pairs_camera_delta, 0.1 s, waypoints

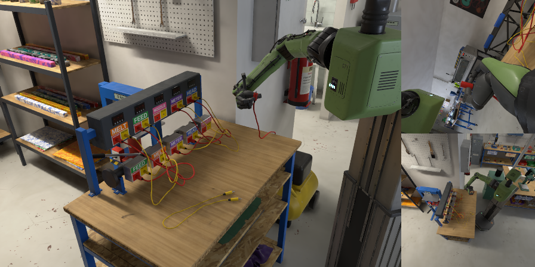R 226 -139 1322, 61 13 -78, -76 38 -52, 2, tips 17 34 106, 18 57 108, 6 45 63, -10 43 56. Base. Camera 855, -3 -88 -47

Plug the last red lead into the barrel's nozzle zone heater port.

position x=+0 y=+0 z=+0 rotation rx=-0.1 ry=-0.2 rz=+0.0 grip=-2 thumb thumb_x=+2 thumb_y=+20 thumb_z=-12 index index_x=+5 index_y=-21 index_z=-15 middle middle_x=+0 middle_y=-1 middle_z=+0 ring ring_x=+0 ring_y=+0 ring_z=+0 | base forward=+0 left=+0 turn_left=+0.0
